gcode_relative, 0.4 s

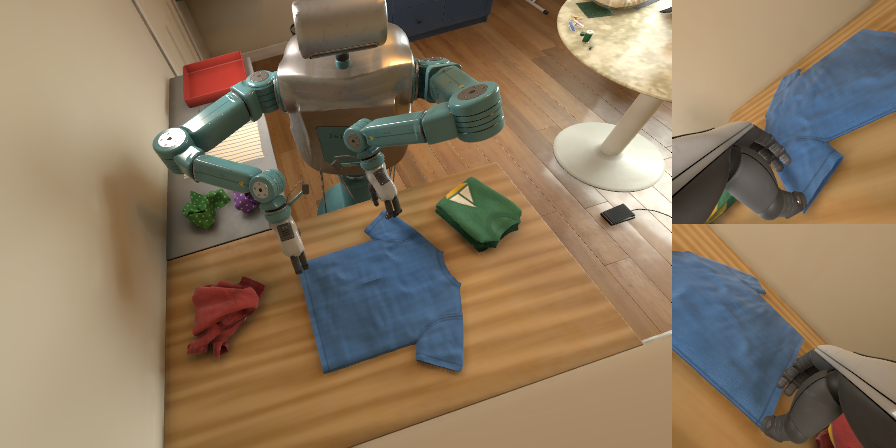R 561 -131 55, 0 0 -100, 95 32 0, 40, tips 15 19 125, 21 74 125, 4 74 125. L 408 94 56, 0 0 -100, -78 -62 0, 39, tips 15 -20 124, 21 -74 125, 4 -74 125. Base. Camera 953 70 818, -54 -12 -83, -4 99 -12

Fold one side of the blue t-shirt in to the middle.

T1 G91 G1 X-0.5 Y1.1 Z-19.5 A0.0 B0.0 C0.0 S39.7
T2 G91 G1 X0.0 Y0.1 Z-19.3 A0.0 B0.0 C0.0 S39.8
